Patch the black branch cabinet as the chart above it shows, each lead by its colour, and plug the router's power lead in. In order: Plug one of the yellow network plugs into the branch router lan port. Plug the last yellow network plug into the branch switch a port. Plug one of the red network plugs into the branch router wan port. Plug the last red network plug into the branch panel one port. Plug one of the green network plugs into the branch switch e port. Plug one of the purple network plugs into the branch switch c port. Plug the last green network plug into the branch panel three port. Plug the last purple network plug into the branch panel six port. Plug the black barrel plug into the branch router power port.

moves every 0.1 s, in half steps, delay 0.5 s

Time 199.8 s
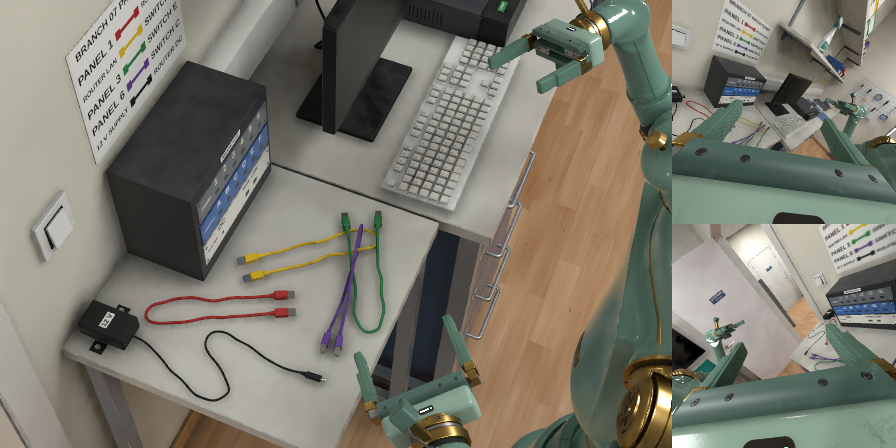C554 R574781522417506445451539578110e654842550 L527779407476506597591467525110e574835329

hold
B502499499
B506497497
R499500502 L499500502 B512495495
B517492493
B522490490
B526489488
B528487487
B529486487
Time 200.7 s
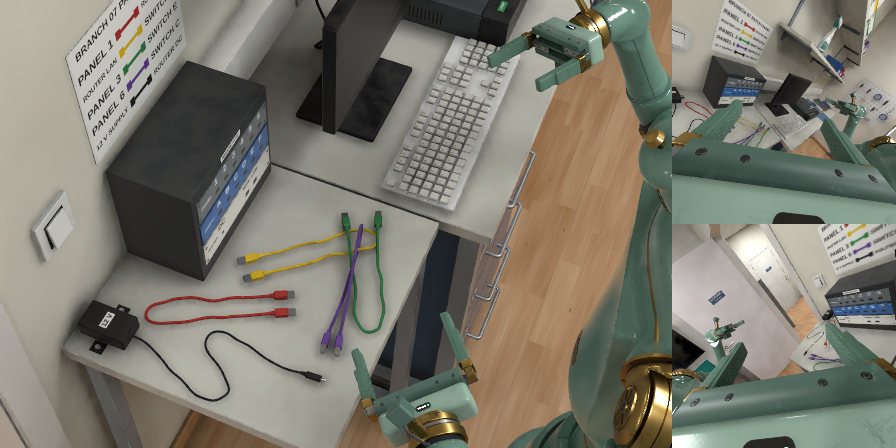C554 R574781524416506446452539579110e654842551 L526779408476506597591467525110e572835330

B530487487
B529487487
B526488488
B522490491
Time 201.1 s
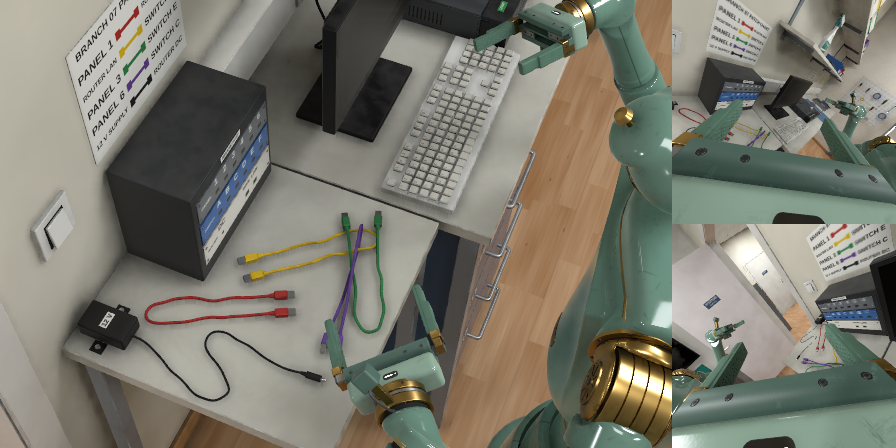C554 R568781534415506448454539580110e650842557 L517779420479506598592467522110e562835339

B517492493
B511495495
B506498497
hold
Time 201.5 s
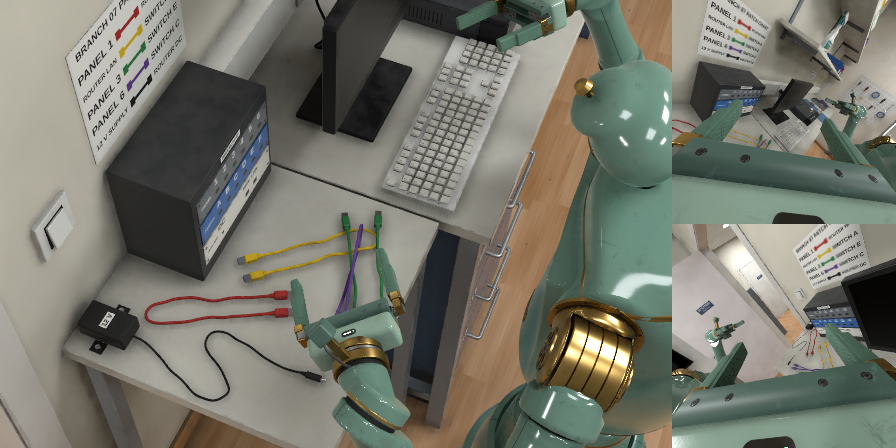C554 R562781546413507452458539582110e644842567 L506780434483506598593467518110e548835351

hold
hold
hold
hold
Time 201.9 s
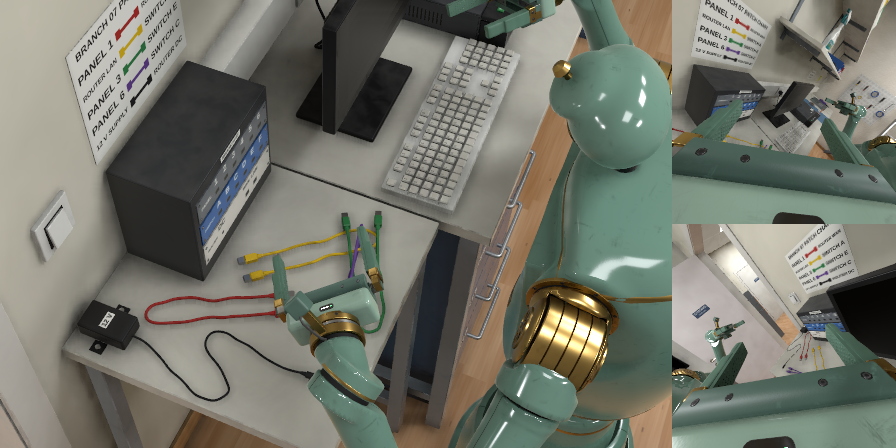C554 R559781553412506453459539583110e641842572 L500779442485507599593467516110e540835359

hold
hold
R500508500e512500502 L500508500e505498487
R499522502e526508507 L497522501e510502473
R499536502e527518508 L500536500e510512469
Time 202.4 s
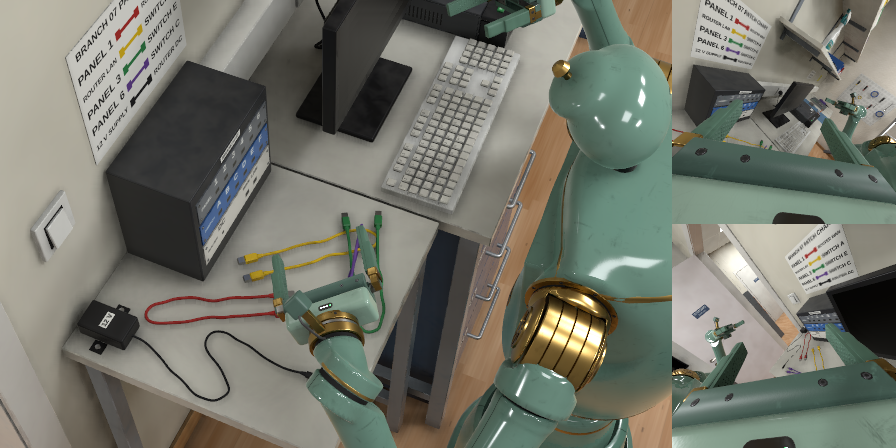C554 R559781553412506453459539583110e641842572 L500779442485506599593467516110e539835360

R500540500e521526507 L500540500e507520474
R501532498e515524506 L500532500e504518480
R503516499e513510505 L504516497e506506485
R503502499e511498501 L504502497e506496489
hold
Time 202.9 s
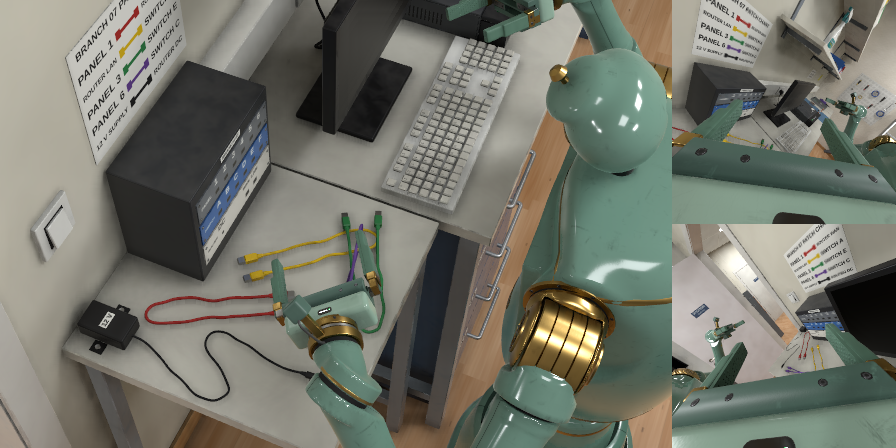C554 R558784553412507453459539583110e644842573 L500783442485506599593467516110e540836357

hold
R500502500
L500500500500500500460
R499504502504498497500 L494500511496496500460
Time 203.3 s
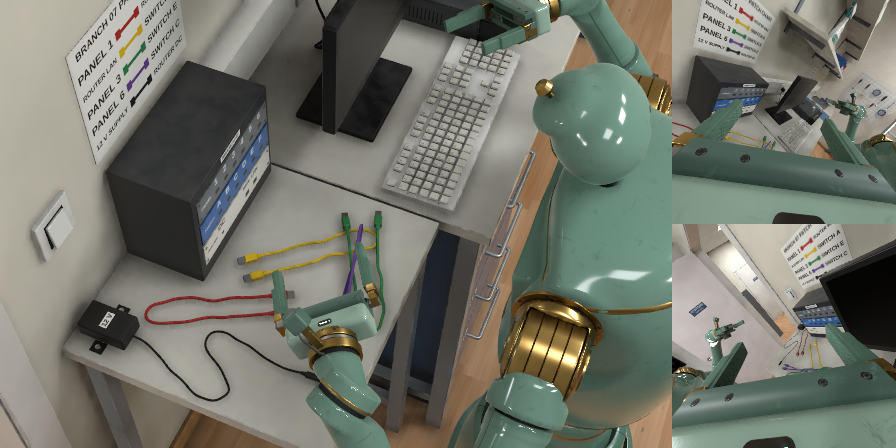C554 R558790553412506453459539583110e648847574 L500789442485507599593467516110e542839352

R494508503510492494500 L485500528488490501460
R491510504513490493500 L477500538482486499460
R491510504510490494500 L477502538482484499469
R494508503510492494500 L481502535482484499500
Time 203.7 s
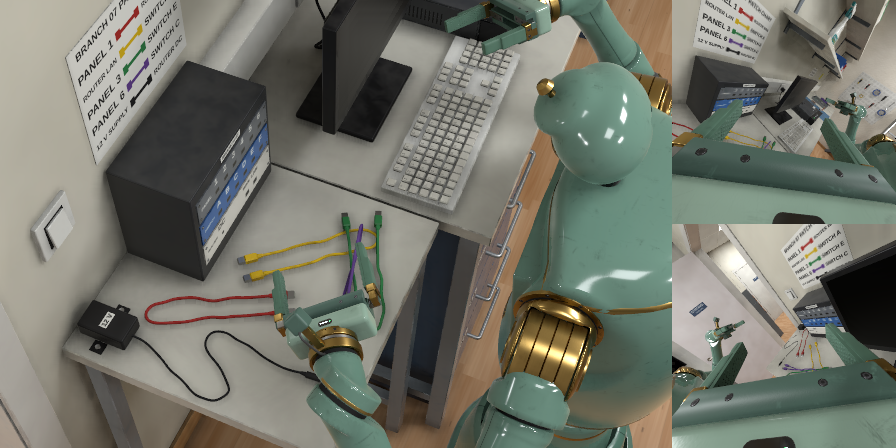C554 R559790552412506453459539583110e649846574 L500789442485507599593467516109e542838351

R494508503510492494500 L481502535482484499500
R494510503510492494500 L479502534484484500500e468414496
R493508505510494494500 L478504532485484499500e462444516
R494508503510494494500 L480506528486484497500e453480532
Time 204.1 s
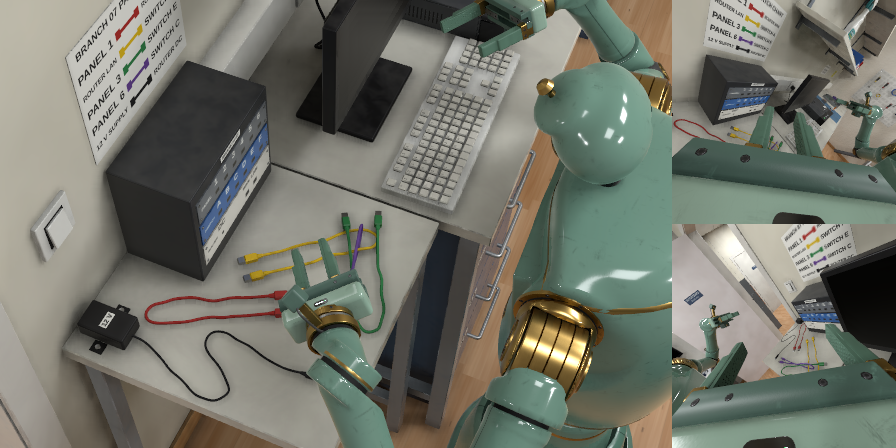C554 R557792553415513449456535583110e649843577 L496789448478516596591469526025e538829349

R494508503509494496500 L482506529486484497500e444504549
R494508503509494496500 L483506532486484497500e441508559
R494506503510494494500 L482504533486484497500
R494510503513492493500 L480514541481478494500
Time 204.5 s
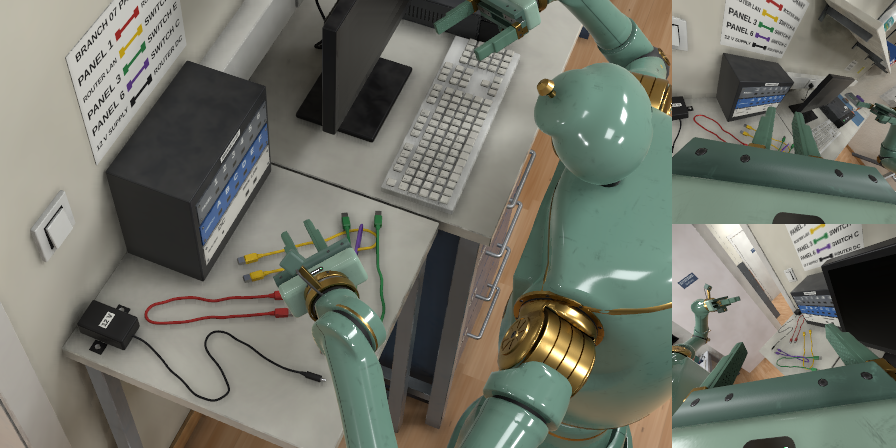C554 R555794554419521446452530583110e648838581 L492790456467528590587472541025e531810346

R487516507521488491500 L471530562473466490500
R482520513525484488500 L467544578468458487500
R481522515527484487500 L472556581471454487500e439442633
R483522514529484488500 L483568570474454488500e460432615
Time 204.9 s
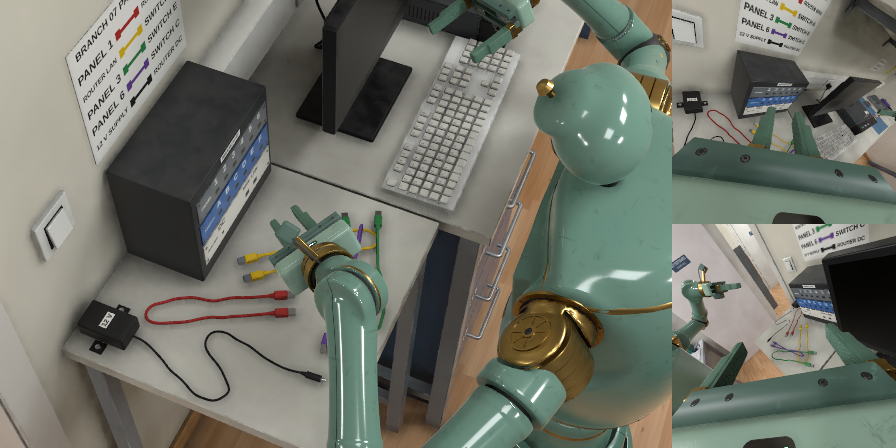C554 R554796555422528444450526582110e648833584 L488791463458538582581475553025e519809355

R484520512529486488500 L489578558479456489500e477434606
R484520512529488488500 L495586552484458491500e487444595
R485518515525490491500e511340492 L500592546488462493500e496456596
R488512514519494494500e498388487 L504596539491466495500e502466592
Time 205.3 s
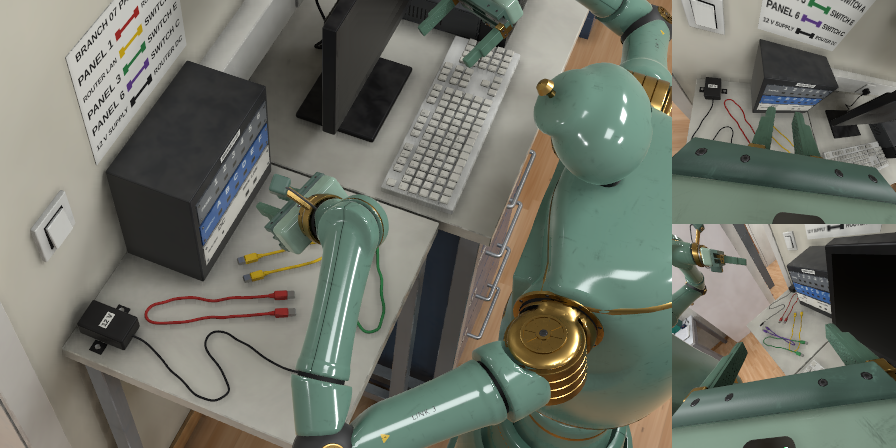C554 R550799557431543442443517580110e647821590 L481799477444557560562481576025e503804378

R492508507514496496500 L509598534492468498500e508484591
R495504504508496498500 L511598533493468496500e513498598
L513600534491468495500e519502599
L511598533493470496500e526506598
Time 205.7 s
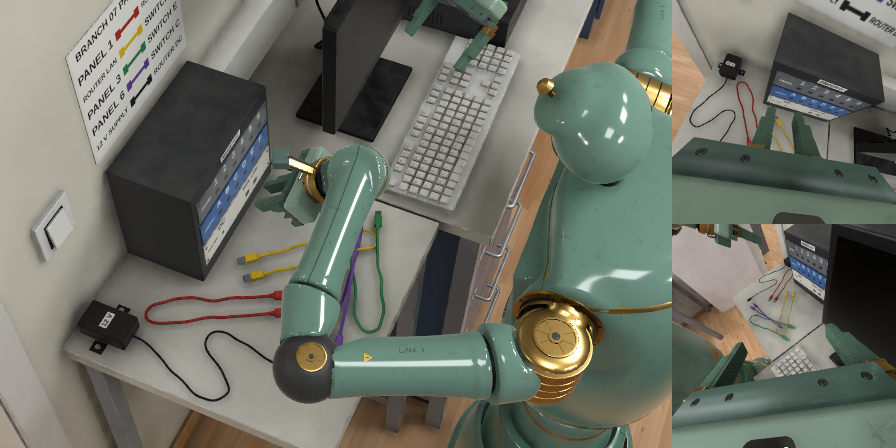C554 R546804560441561447436505577110e648794594 L478817490434569531532489594025e497790402

L508596532496474495500e530516591
R501500498 L505592525496478495500e530524575
L497588514497484496500e524530556
L492576507499492497500e517528536
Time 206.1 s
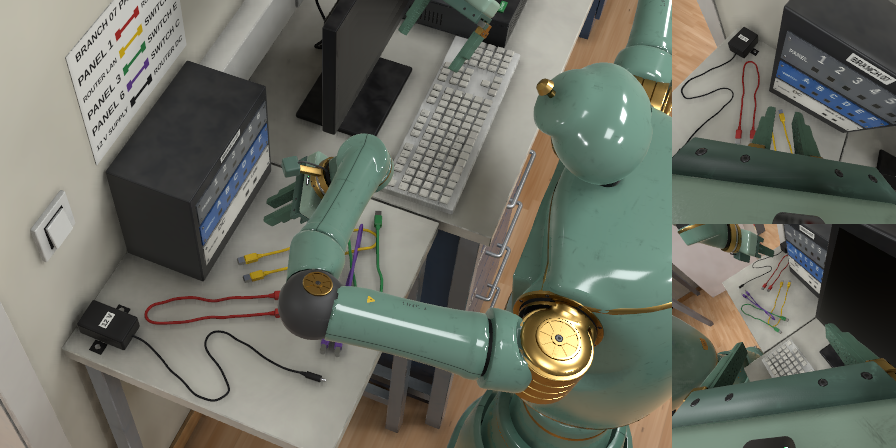C554 R545806561445567450433500574110e647777592 L479838499431572509507495600025e498786422

L492558502e508526518
L494536499e503518506
L498516499501500498500
hold
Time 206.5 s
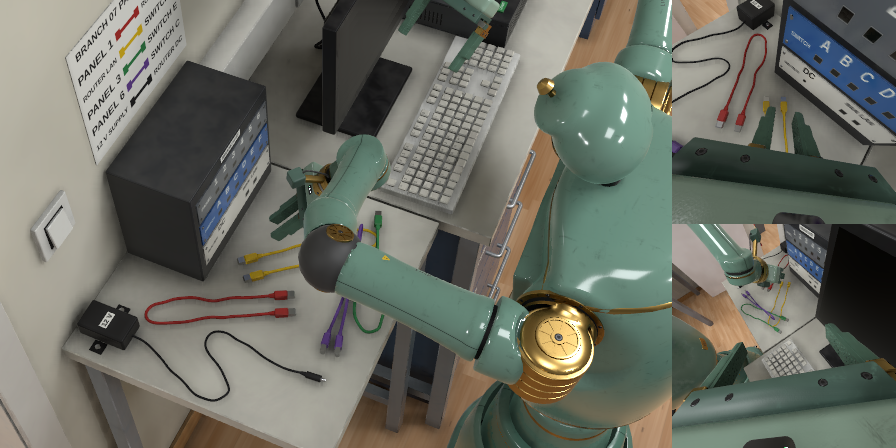C554 R545806561445567450433500575110e647777592 L480859505432573492488500599025e504789443

hold
hold
L489510499
L478522499
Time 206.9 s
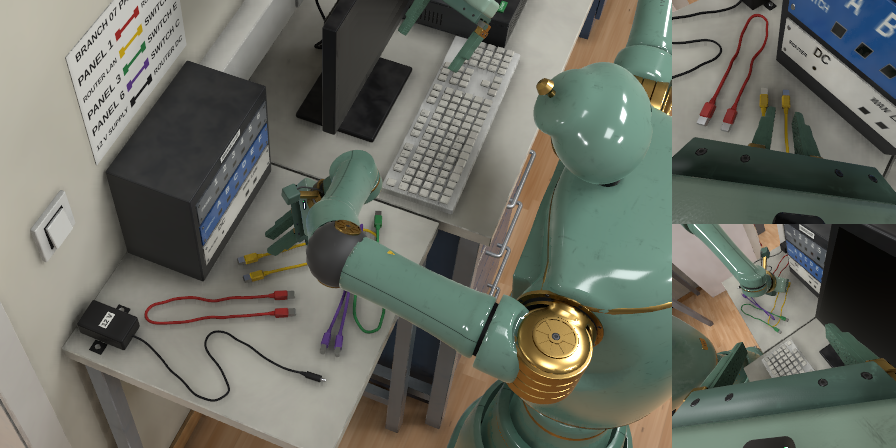C554 R544806561445567450433500575110e647777592 L478870505433574490485500599025e507794448

L470528500
L470530500
L475526500
L483522498
L488518498
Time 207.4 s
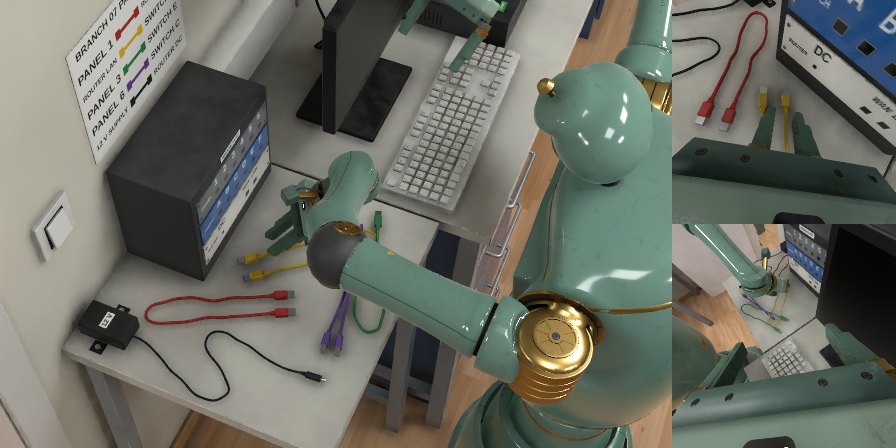C554 R545806561445567450433500575110e647777592 L477871506434574490485500599025e507796448

L490516497
L494508499
L496508498500500500476
hold
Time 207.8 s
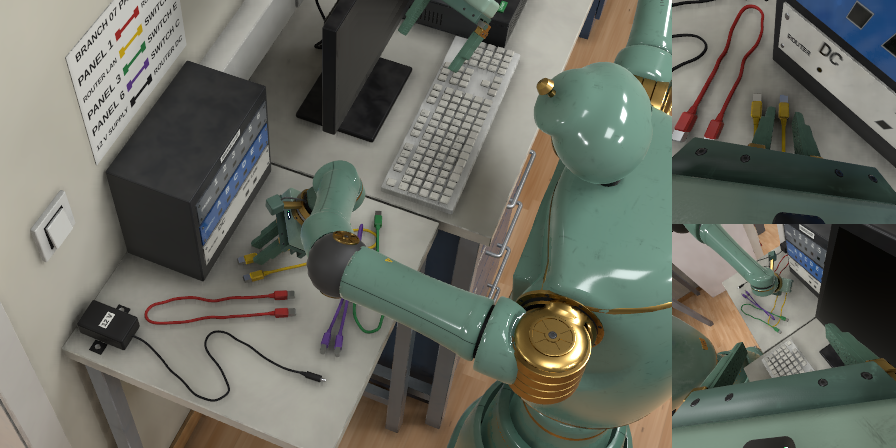C554 R544806561445567450433500575110e647777592 L471878506434574490485500599025e507802448

hold
hold
hold
hold
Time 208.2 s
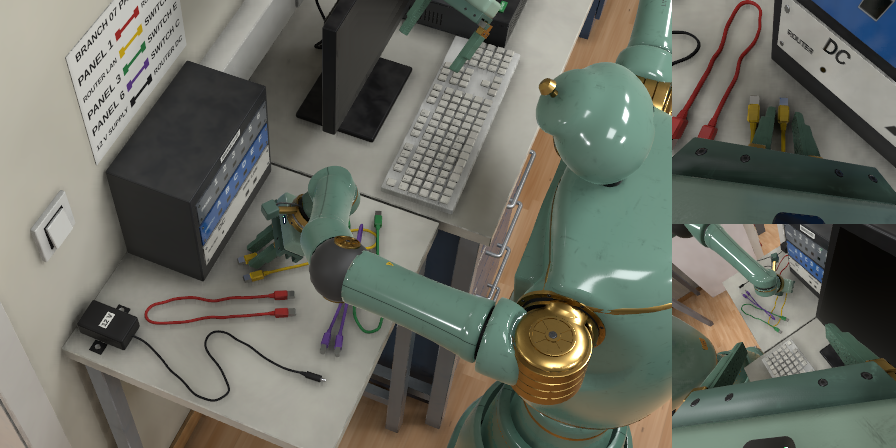C554 R545806561444567450433500575110e647777592 L469880505434574490485500599024e507804448

L497488496
L498470499498502499500
L508450511500512500500
L517444523500522500500
L522456530500530500500
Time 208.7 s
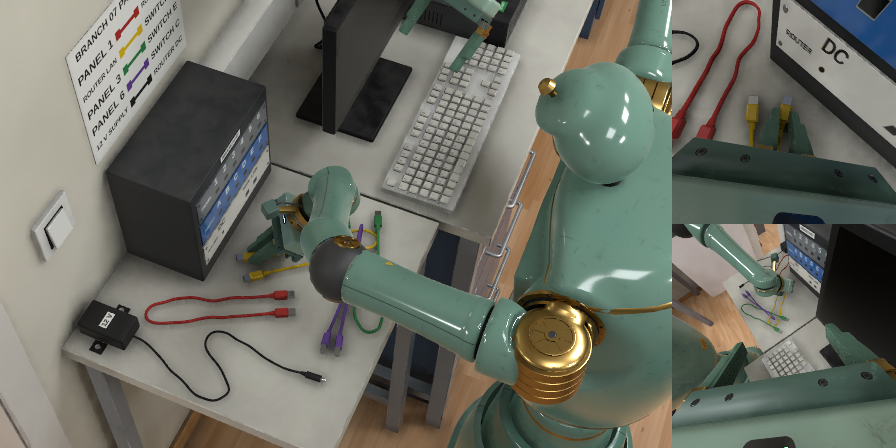C554 R545806561444567450433500575110e647777592 L469880506433574491485499599013e507804448

L525474534498534499500
L529484539498536499500
L535488544501536498500
L546490557501534498500
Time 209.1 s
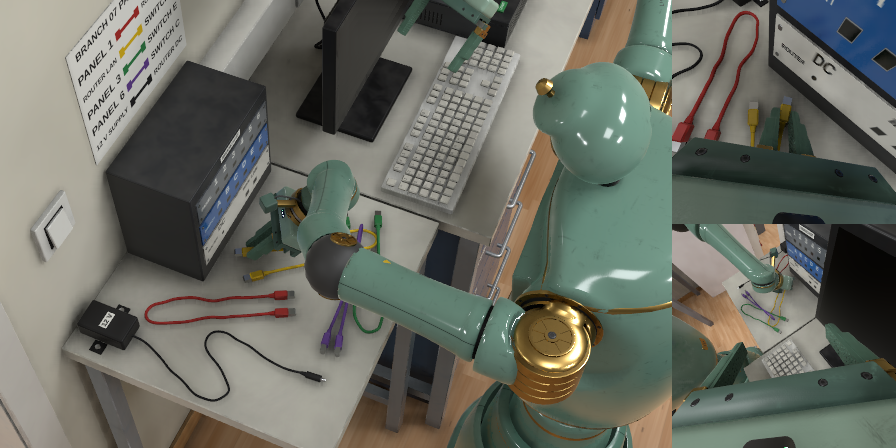C554 R544806561445567450433500575110e647777592 L469874506433574493489500599013e506799447

L552492567499530497500
L534498571496520498500
L508506566498512499500
L486508547
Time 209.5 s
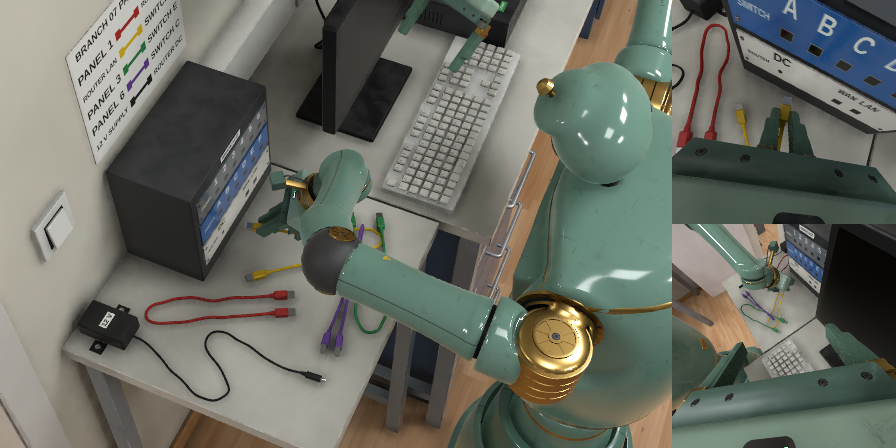C554 R544806561445567450433500575110e647777592 L475867514434574509514501599013e505794445

L475506525
L482504508
L493502501500502500500
hold
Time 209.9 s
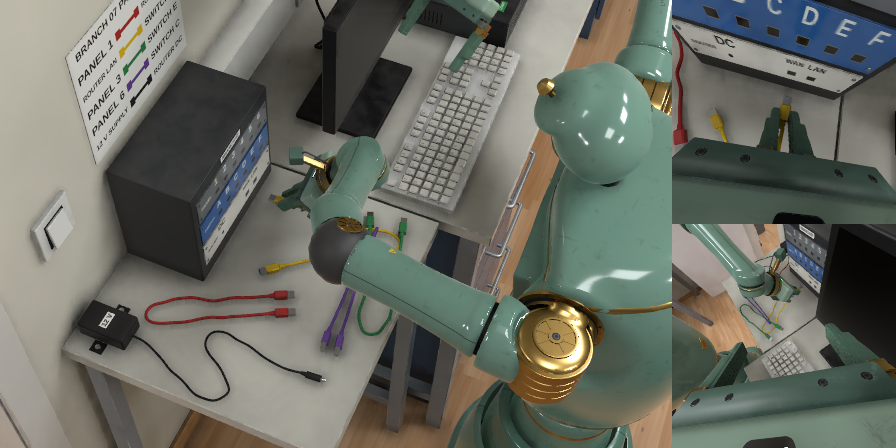C554 R545806561445567450433500575110e647777592 L483866528438575522535502594013e509795451

hold
hold
L489496503
L479494509502500501500
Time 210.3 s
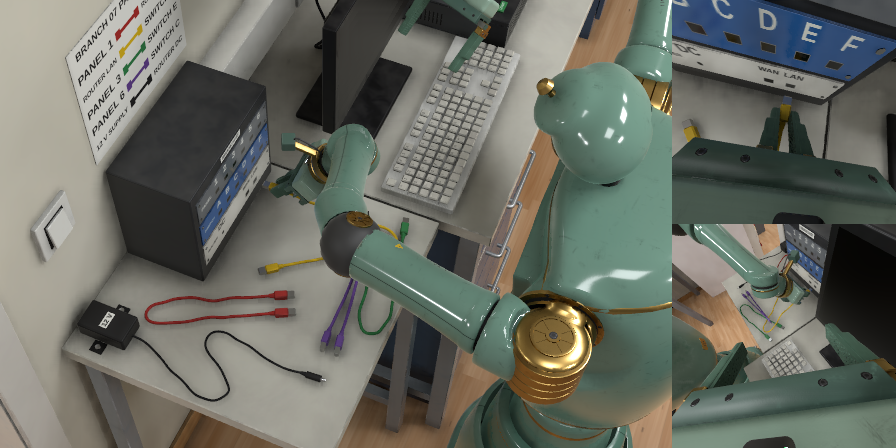C554 R544806561445567450433500575110e647777592 L480868535439576523537501593013e512799455

L479496509
L482498508
L483498507
L483498507
